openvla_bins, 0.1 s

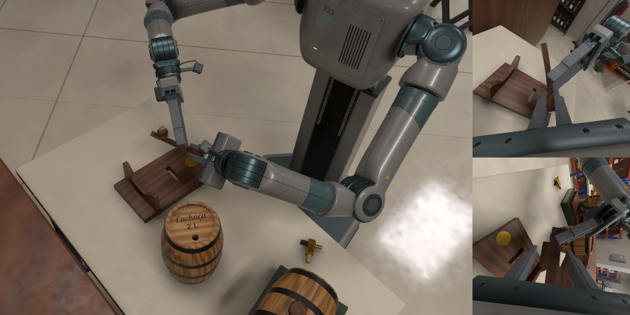R -147 -42 1232, 20 98 -6, 2 -7 -100, 68. L -114 -16 1214, -53 -17 83, 39 -92 6, 13. Base. Camera 1101, 8 -62 -78

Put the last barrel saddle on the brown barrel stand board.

128 125 128 128 128 128 135 128 128 128 128 128 128 0 128 128 128
